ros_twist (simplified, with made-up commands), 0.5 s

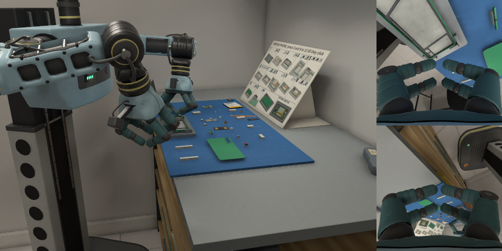R 418 -321 139, 7 33 -94, -98 19 0, 4, tips 19 -10 109, 19 10 109, -19 9 109, -19 -10 109. L 363 45 74, -5 -26 -96, 98 -20 0, 9, tips 18 13 109, 19 -13 109, -19 -12 109, -19 12 109. Base. Camera 651 -918 401, -23 91 -33, 97 24 -1

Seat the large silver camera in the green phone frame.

right_twist: {linear: {x: 0.000, y: 0.000, z: 0.000}, angular: {x: 0.00, y: 0.00, z: 0.00}}
right_gripper: {position: 0.004}
right_thumb: {thumb_x: 0.000, thumb_y: 0.000, thumb_z: 0.000}
right_index: {index_x: 0.000, index_y: 0.000, index_z: 0.000}
right_middle: {middle_x: 0.000, middle_y: 0.000, middle_z: 0.000}
right_ring: {ring_x: 0.000, ring_y: 0.000, ring_z: 0.000}
left_twist: {linear: {x: 0.049, y: 0.107, z: -0.007}, angular: {x: -0.02, y: 0.03, z: -0.55}}
left_gripper: {position: 0.009}
left_thumb: {thumb_x: 0.000, thumb_y: 0.000, thumb_z: 0.000}
left_index: {index_x: 0.000, index_y: 0.000, index_z: 0.000}
left_middle: {middle_x: 0.000, middle_y: -0.002, middle_z: 0.000}
left_ring: {ring_x: 0.000, ring_y: 0.000, ring_z: 0.000}
cmd_vel: {linear: {x: 0.000, y: 0.000}, angular: {z: 0.000}}
